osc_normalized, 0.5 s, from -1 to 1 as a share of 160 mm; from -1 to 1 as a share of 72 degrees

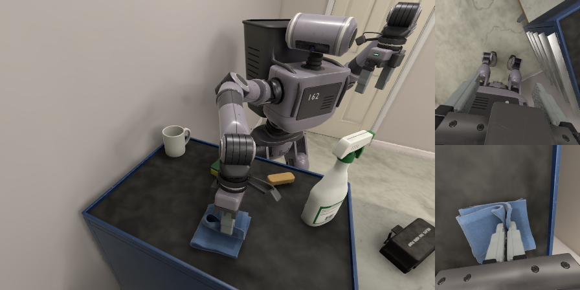R 492 -632 1008, 13 -10 -99, 70 -70 16, 7. L 341 -24 1224, 0 0 -100, 0 -100 0, 94. Camera 758 -800 1467, -73 36 -58, 42 91 3

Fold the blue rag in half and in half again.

[0.010, -0.005, 0.034, 0.001, 0.000, 0.000, 0.05, 0.000, 0.000, 0.000, 0.000, 0.000, 0.000, -1.00]
